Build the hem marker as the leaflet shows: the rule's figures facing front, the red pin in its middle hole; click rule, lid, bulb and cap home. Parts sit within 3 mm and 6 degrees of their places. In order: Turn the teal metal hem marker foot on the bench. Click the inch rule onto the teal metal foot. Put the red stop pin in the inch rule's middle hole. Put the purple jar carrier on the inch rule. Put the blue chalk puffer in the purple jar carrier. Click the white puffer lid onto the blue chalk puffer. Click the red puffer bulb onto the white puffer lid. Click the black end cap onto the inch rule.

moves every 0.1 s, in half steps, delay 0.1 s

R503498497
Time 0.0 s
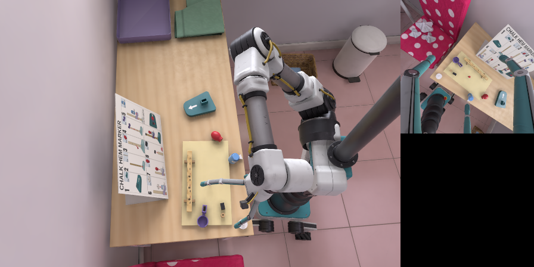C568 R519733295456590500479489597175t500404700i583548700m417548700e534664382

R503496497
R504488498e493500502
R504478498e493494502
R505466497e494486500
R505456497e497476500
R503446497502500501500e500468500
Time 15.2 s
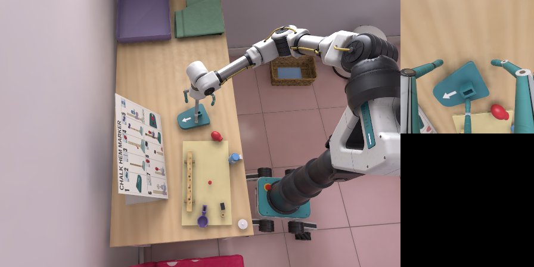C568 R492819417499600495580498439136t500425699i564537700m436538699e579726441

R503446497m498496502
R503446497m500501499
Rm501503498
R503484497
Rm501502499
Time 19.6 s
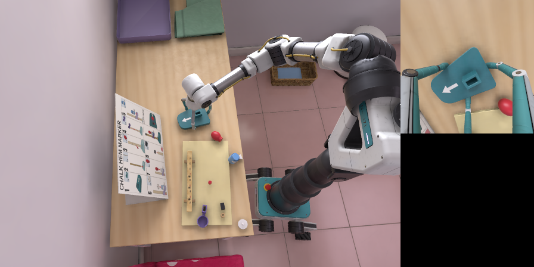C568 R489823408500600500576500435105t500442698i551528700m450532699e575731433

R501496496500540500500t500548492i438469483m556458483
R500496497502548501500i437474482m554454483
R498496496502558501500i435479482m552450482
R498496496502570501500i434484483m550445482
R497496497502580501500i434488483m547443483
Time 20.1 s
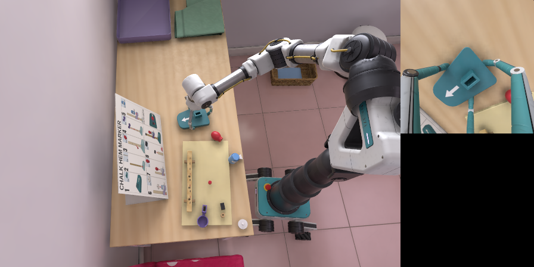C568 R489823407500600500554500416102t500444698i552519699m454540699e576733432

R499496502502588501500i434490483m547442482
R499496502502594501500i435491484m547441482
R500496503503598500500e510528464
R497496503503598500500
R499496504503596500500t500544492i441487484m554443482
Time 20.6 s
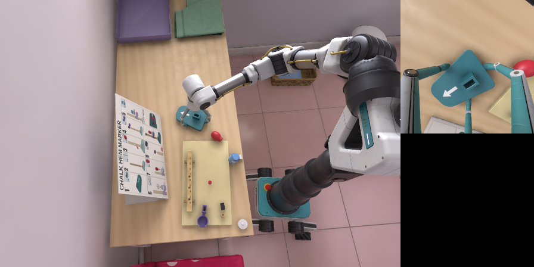C568 R489823407500600499499499400102t500445698i544525699m445535699e578737427

R499496504503592500500
R502496507503584500500i445486485m557445482
R502496507503576500500
R503496508501566498500
R503496508503560497500i448485486m560446482
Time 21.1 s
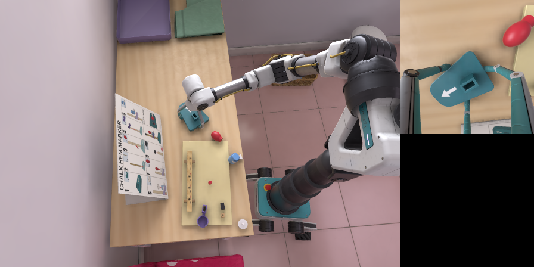C568 R488823406500600499446499416102t500446698i540529699m440534699e579742420

R505496507503552497500
R503496505504544498500
R506496505504532498500i450485486m561447482
R505496507501522498500
Ri451486487m561448482
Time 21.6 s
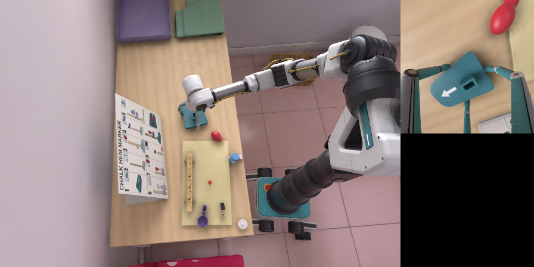C568 R488823407500600499426499433102t500447698i540529699m440534699e580745416

hold
hold
Rt500521498i476492496m534475498
Rt500499500i500500501m500499500
Ri501500500m499500500
Rt500498500i500501500m498499500
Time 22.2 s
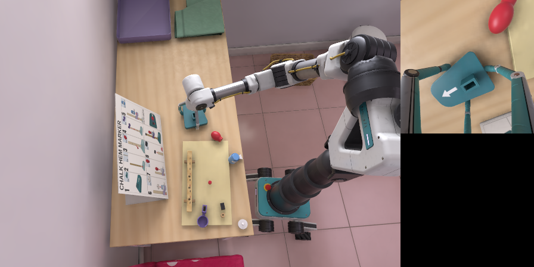C568 R488823407500600499424499435105t500446698i543530700m439537699e580745416

Rt500498500i500501499m498498500
Rt500497500i500501500m498498501
Rt500489501i510504500m494501501
Rt500485501i519507500m489504501
Ri517505499m490505500
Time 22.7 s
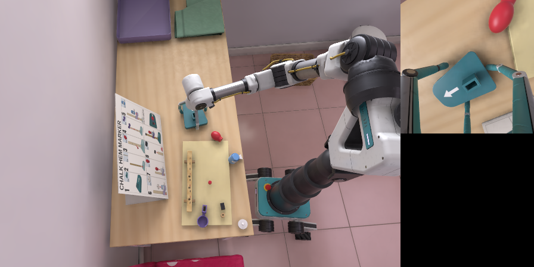C568 R489823408500600500423500436122t500437699i551534700m433538699e580745416

Ri507501499m498502500
Rm504499500
Ri499498500m505497500
Rm504497500
Rm504498500
Rm504498500
Rm504498500
R503492497t500504500i496498500m502499500
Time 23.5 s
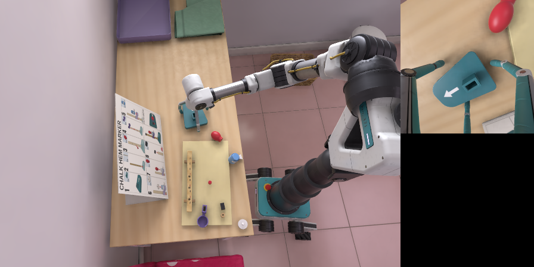C568 R488823408501600500423500437133t500429699i563536699m434538699e580745415

R503468497t500509500i492495500m506497500
R503438497t500513500i488494500m501500500
R502420491502494504500t500513500i488494500
R503420481502488507500t500513500i489494500
R505440470502476515500t500513500i489493500m499500500
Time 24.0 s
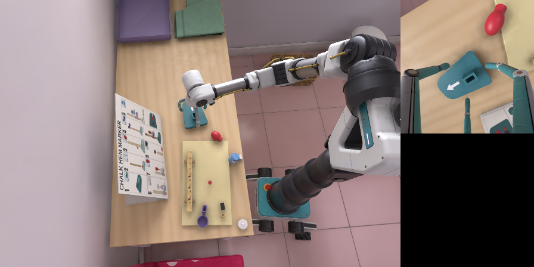C568 R488814407499600500424499435111t500445699i548528699m436538699e580744417

R505458464504468520500t500512500i489494500
R507474458504460525500t500512500i490494500
R507478456506458527500t500512500i490494500
R507480456509458526500t500511500i490494500
R506482454509458526500t500505500i496498500e542502516
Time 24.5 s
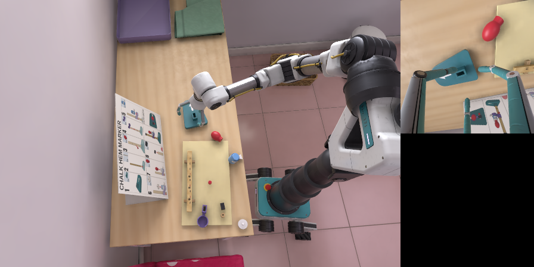C568 R488806400484599501443492419084t500466699i532518699m436538699e587744422

R506482454512460526500t500503500i496498500e541500514
R505484451512460526500t500502500i497498500m505497501
R505484451514460526500t500505499i493496499m509494501
R507486450516460527500t500499500i499499500m504497500
R505486449519462527500t500498501m505497500
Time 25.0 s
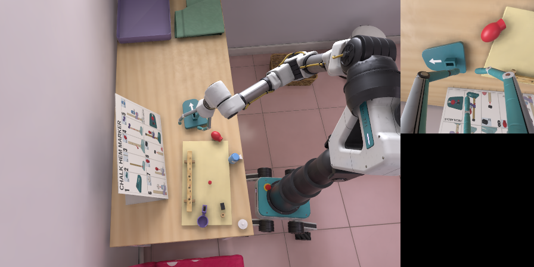C568 R488802390465594503470492405068t500473699i524514699m442533700e595744425

R507488447519462524500m508496500
R504488445520460520500m510495499
R502488443518458513500m509495500
R500488439517456507500m510494500
R497488436516454503500m510494500
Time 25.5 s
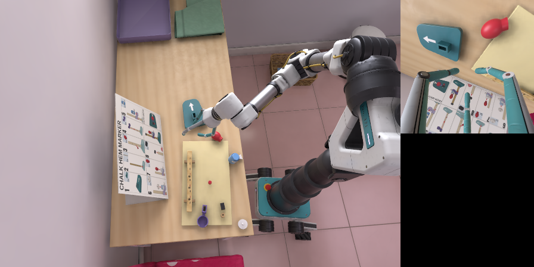C568 R487800379451587503499503400063t500470700i526515699m453527700e599743426

R498488432517452502500m510494500
R500490431516452500500m510494500
R500492431517452502500m510494500
R498494429517454502500t500501499i499500500m501499499
R498496429517454502500t500506498i494497499m504498499
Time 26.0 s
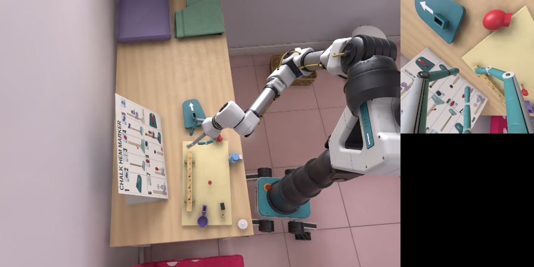C568 R487798365450586497533515407051t500470700i526515699m469518700e592742427

R498494432517454502500t500500499i500500501m502499500
R499496435516452500500t500498501i502501501m504498501
R499498438517454499500m503498501
R499500441518456492500m503498500
R496498444522460484500
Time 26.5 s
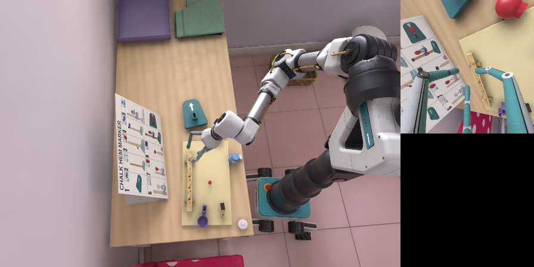C568 R486798351452587491561526425048t500470700i525515700m473516700e583741424

R494498447521460479500
R494498449521462476500
R495500451521460476500
R495500451518460476500
R494502452517460475500
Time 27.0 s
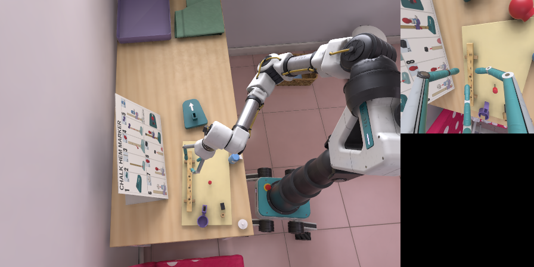C568 R486799341467594493583525450047t500470700i526515700m474515699e568738417

R494502452515460476500
R494502452514460475500e437480447
R496504454512458474500
R496504454510458474500
R494504455508460475500
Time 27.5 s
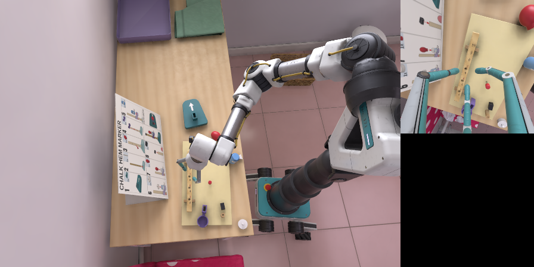C568 R485800331486599497597513479047t500470700i526515700m474515699e553734406

R496502462507466480500
R498502469506472484500
R500500482504482490500
R501500490
hold
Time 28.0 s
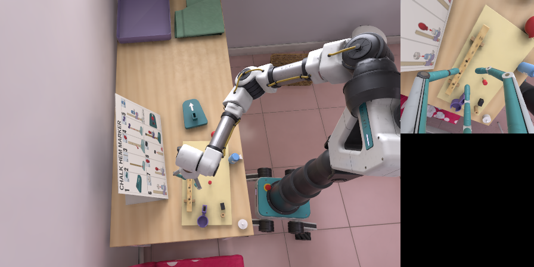C568 R485802325500600500600500501047t500470700i526515700m474515699e544729397

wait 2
Rt500497500i498499501m502499501
hold
Rt500497500
Rt500497500i498499501m502499501
Rt500497500
Rt500497500i497498500m502499501
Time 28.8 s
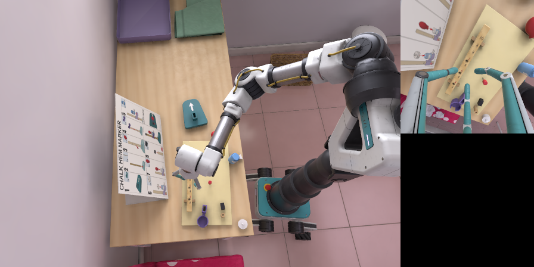C568 R485802325500600500600500501046t500465700i523514701m476514701e543729396

Rt500497500i497498500m503498500
Rt500497500i497498500m503498500
Rt500497500i497498500m504498500
Ri496498500
Rm504498500
Ri496498499m504498499
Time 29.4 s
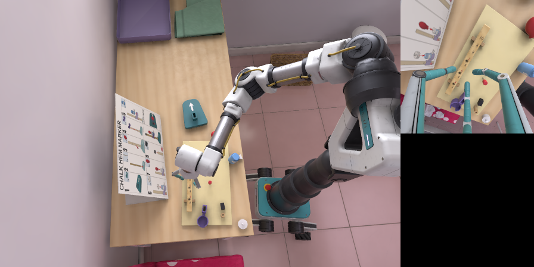C568 R485802325500600500600500501042t500461700i518510701m481511701e544729396

Ri496498499m504498499
Ri496498499m504498499
R503512500i497498500m503498500
R503536503500502500500i497498500m503498500
R503562505i497498500m503498500
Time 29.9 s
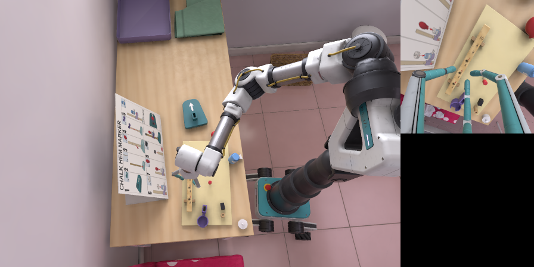C568 R485802325500600500600500501033t500460700i512507700m487508700e544729396

R502574507i496498499m503498499
R502574507i497498499m504498499
R502568504500500500500
R502550501
R501528498
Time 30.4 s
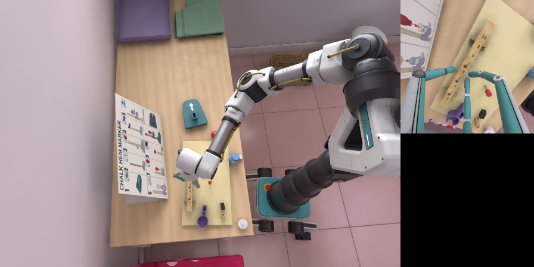C568 R486816326500600500600500500026t500460700i508505700m492505700e546732394

hold
hold
hold
Rt500503500i498499500m502498500
Rt500505500i496497500m504497500
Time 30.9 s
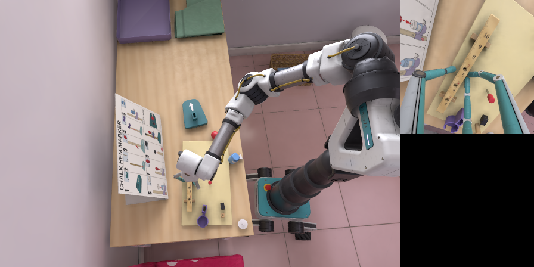C568 R485820326500600500600500500025t500460700i508504700m493504699e547733393

Rt500505500i496497500
Rt500506500i496498500m504498500
Rt500506500
Rt500506499
Rt500502499i496499498m504499498
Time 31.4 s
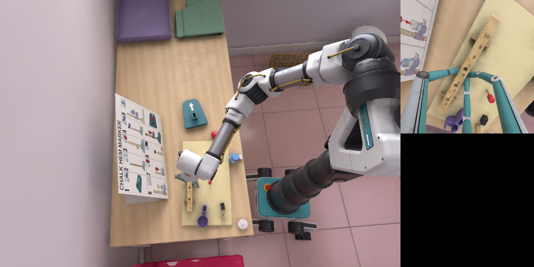C568 R485820326500600500600500500015t500469700i505502701m495502700e547733393

Rt500518495i477487488m523487488
Rt500534488i459477473m541477473
Rt500544481i448471460m552471460
R501498498t500543483
Rt500541484i449470461
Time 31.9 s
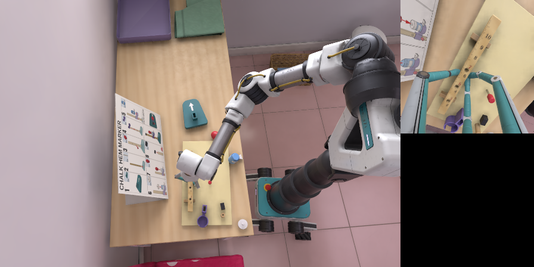C568 R485820326500600500600500500010t500474697i503503699m497503699e547733393

Rt500540484
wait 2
R503470500
R502446504
R499430513499492507500
R501436523498484514500
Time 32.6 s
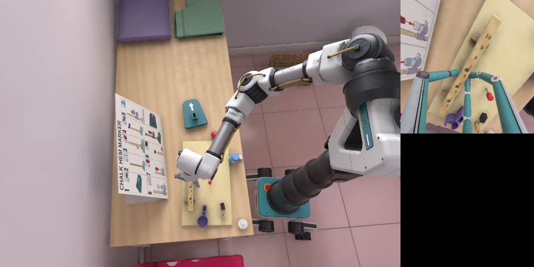C568 R485817327500600500600500500010t500475697i503503699m497503699e546732395

R502444537497474521500
R504448546496468529500
R505452552498466530500
R505454552498464533500
R505454552499466531500
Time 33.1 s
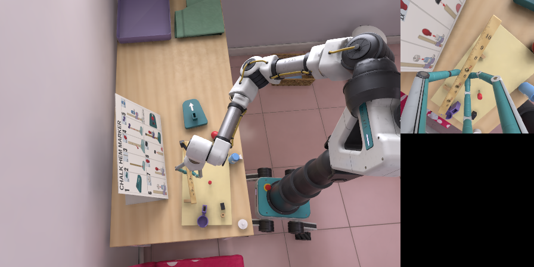C568 R484805334485599496597516517009t500475697i503503699m497503699e550729410

R505456555501466533500
R507456559503466532500
R507460565505466534500
R507460570508466534500e564468591
R505464576508468534500
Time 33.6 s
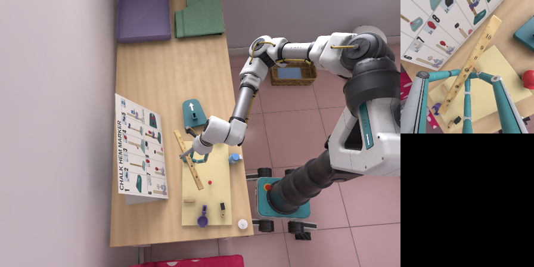C568 R484795346463593491584537541009t500475697i503503699m497503699e559724429

R508466582509468535500
R508468587509470535500
R509470593511470536500
R510472597512470537500
R511474603515472537500
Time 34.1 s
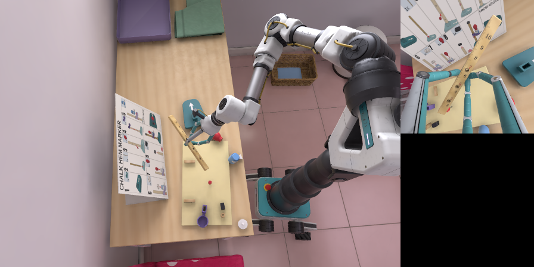C568 R484788364444582487561552560009t500475697i503503699m497503699e575715447

R513476607515472537500
R513478610518474537500
R511480608518476537500
R512482598519476538500
R510484589519478538500
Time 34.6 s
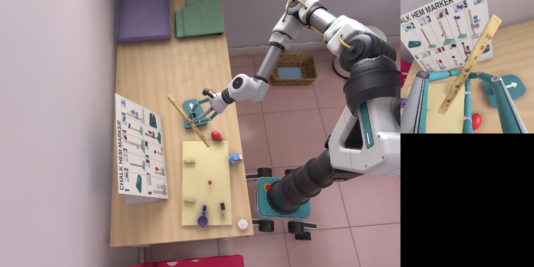C568 R484782386427566483533556576009t500475697i503503699m497503699e593702461

R512486577519478538500
R510488567522480538500
R512492556522480538500
R510494546525482538500
R509494535525484538500
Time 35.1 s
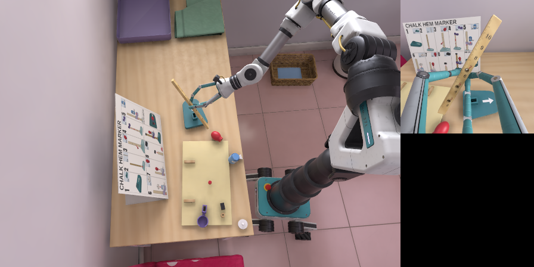C568 R485778403414547480507549587009t500475697i503503699m497503699e605695465

R507494525527484539500
R507494514525486541500
R506496505525488541500
R507498498527490539500
R505498497527492539500
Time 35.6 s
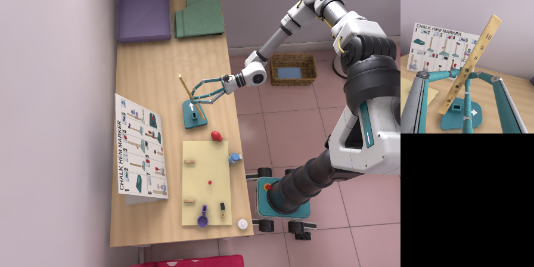C568 R486777409406526477486531594009t500475697i503503699m497503699e607698464

R507500495528494538500
R505500497525496538500
R505500494522498533500
R504498495517500526500
R503498497511500515500
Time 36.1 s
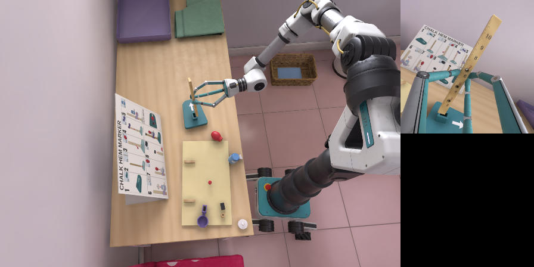C568 R487776409403504476476508597009t500475697i503503699m497503699e606707460

R503496497506500508500
hold
hold
hold
R498508496501504496500
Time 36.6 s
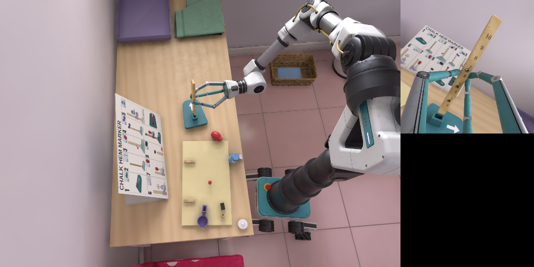C568 R487776409403498476476501597009t500475697i503503699m497503699e606709459

R497518495501508493500
R497526495
R498524496
R500522497
R500520497
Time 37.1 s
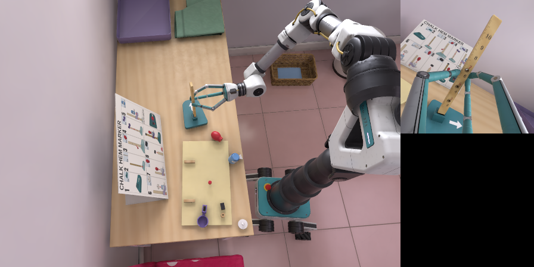C568 R486780409402501479479501598009t500475697i503503699m497503699e606712457

R503514497
R503506497
hold
hold
hold
hold
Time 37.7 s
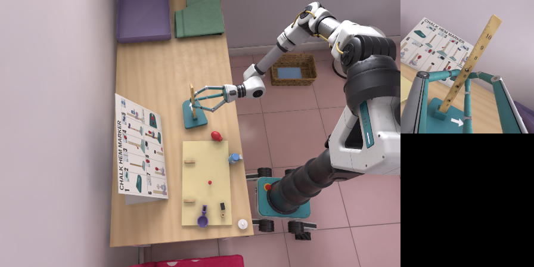C568 R486783408402501480480501598009t500475697i503503699m497503699e606714456

R501506498
R501514498
R501520498
R503522497
R503522497
R503524497
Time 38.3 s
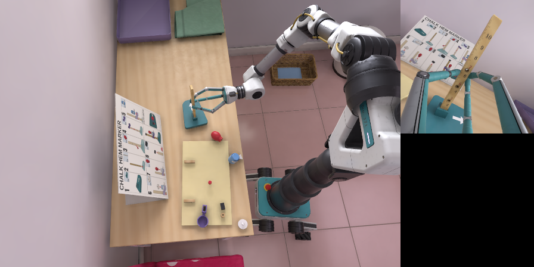C568 R486786409402501480480501598009t500475697i503503699m497503699e605716455

R501526498
R504530498m550470461
R504530498
Ri446470460m547470463
hold
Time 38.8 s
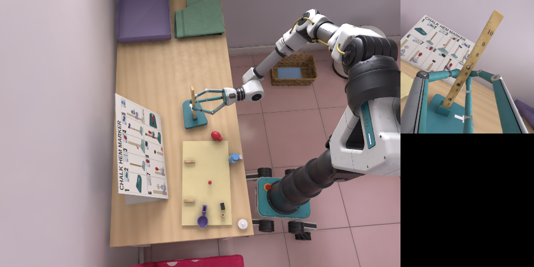C568 R486789408402500480480502598013t500474697i508500701m504502696e604719453

Ri443473459m542471466
Rt500527489i443481462m544475467
Rt500528489m528470472
R513500498
R513492498t500528488m525469472
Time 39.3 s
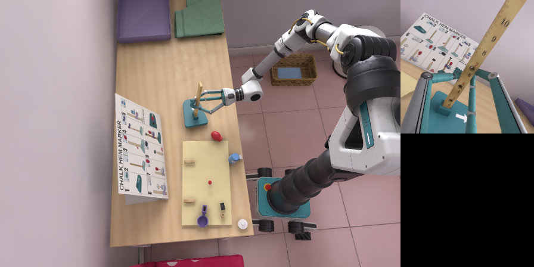C568 R485790408402501480480503598019t500488693i506489697m524503691e603719452

R513490498
Ri444482463
R508492497
R508492497
Rt500529488
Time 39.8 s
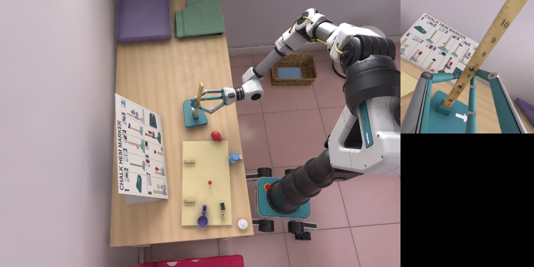C568 R485790409402502480480503598020t500488693i505489697m524503691e604719453

hold
Rt500494503i474493488m500483493
Rt500474506i519511505m478496505
Ri520511505
Ri521512506m478499505
Ri519509502m482505503
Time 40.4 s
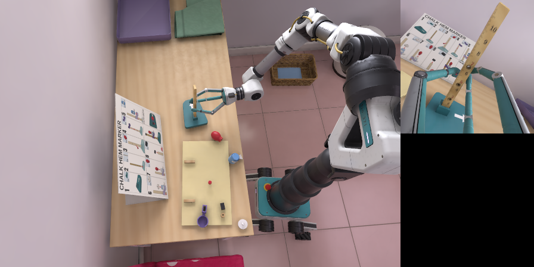C568 R486789409402501480480502598028t500464699i520500702m504502697e604718453

Ri515506499m481503502
Ri506501497m481503501
Ri492495498m488505501
Ri487494500m499504501
Ri484492500m505502500
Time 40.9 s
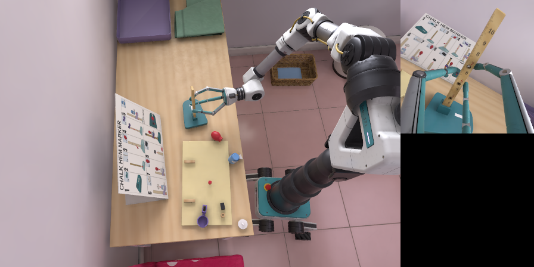C568 R486789408402501480480501598048t500462699i530503701m478509699e604718453

Ri484491499
Ri483489497m503499500
Ri485487495
Ri490486493
Ri498487494
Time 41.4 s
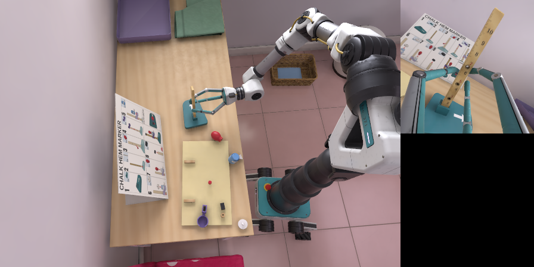C568 R486789409402501480480502598034t500462699i514498702m484509700e604718453

R520500499t500508500i516517497m490506500
R546500506i518519497
R566496510501496498500i517520497
R571492507501494493500i502508500
R562490490503486484500i496500501
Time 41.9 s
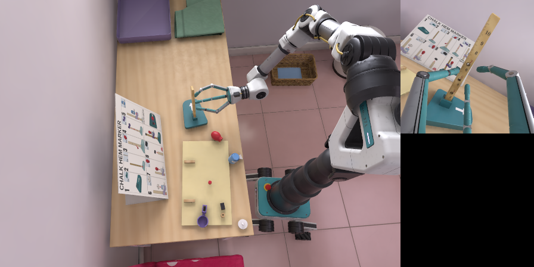C568 R492789410402502479479501598051t500470699i532518698m475515700e607716455

R550486470504480474500i494497502
R541484456505474467500
R536482449505470464500
R535482445505468464500i499499500
R532484443505468464500
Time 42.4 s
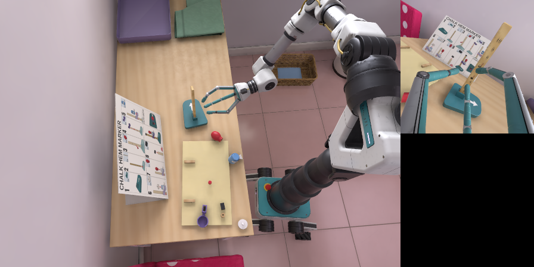C568 R503788403409522464464504593047t500470699i526516700m475515700e609702462

R526484440506468463500
R519486439506468463500
R510488440506474463500
R502492443508480467500
R499492443508486470500
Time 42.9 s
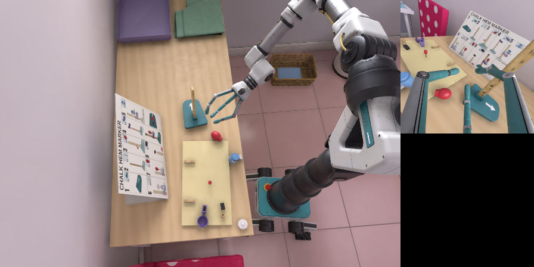C568 R508787390427545448448513584047t500470699i526515700m475515700e606689467

R489494437511492470500
R478494422515500465500
R464498405519506461500
R455502394521510458500
R452506388523510456500e371540453
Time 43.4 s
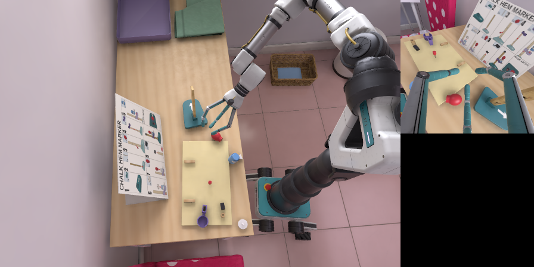C568 R504788376441565452450518585047t500470699i526515700m475515700e594687466

R453508387523510456500
R461510393521512458500
R471510400520516459500
R484512412516522461500
R493514420510528464500
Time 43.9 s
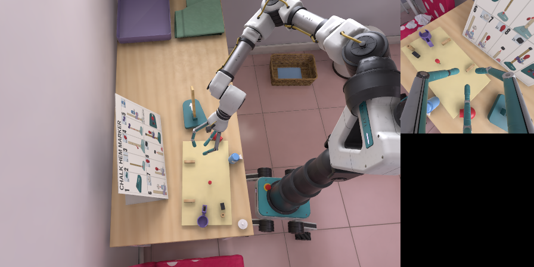C568 R496792355461586467463518591047t500470699i526515700m475515700e567697453

R502516428509532465500
R508516430509534468500
R513516431511534470500
R517520429512536471500
R521520431512536471500
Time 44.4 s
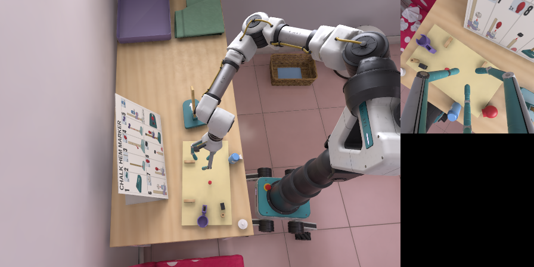C568 R497796341477595480490518598047t500470699i526515700m475515700e550705436

R524522430514536472500
R523522432515536474500
R523522432515536476500
R522518439514534478500
R519516448513528482500
